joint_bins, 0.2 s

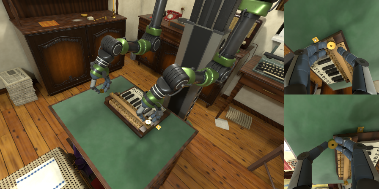R joints -8 5 104 -6 -69 -171, 556 -164 880, 1 0 -100, -100 2 -1, 15, tips 0 -16 145, 12 16 146, -12 16 146. L joints -9 -1 111 15 -72 157, 502 125 878, 0 0 -100, 84 -54 0, 29, tips 0 23 146, 12 -22 147, -12 -22 146. Torso joints 657. Base. Camera 869 364 1397, -58 -47 -66, -70 71 11

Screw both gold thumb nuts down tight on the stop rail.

121 113 144 126 127 131 1 128 128 128 128 128 128 128 128 128 128 128 128 128 128 128 58 128 128 128 128 128 128 128 128 128 128 128 128 128
